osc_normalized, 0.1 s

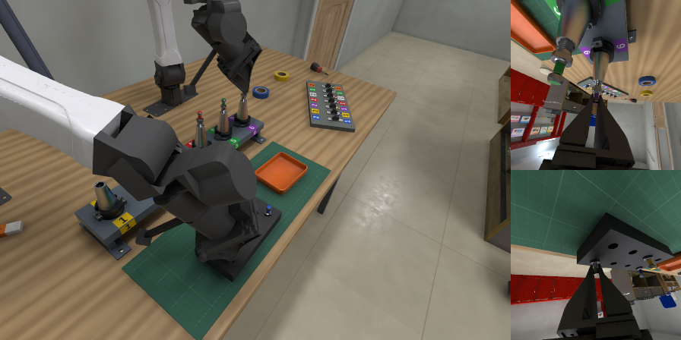R 560 -71 45, 45 37 -81, -64 77 0, 9. L 356 272 154, 39 57 -72, -82 57 1, 10. Camera 686 -269 472, -32 65 -69, 85 52 9

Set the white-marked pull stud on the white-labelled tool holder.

[-0.002, 0.000, 0.040, -0.002, 0.006, 0.000, 1.00, 0.000, 0.000, 0.000, 0.000, 0.000, 0.000, 1.00]
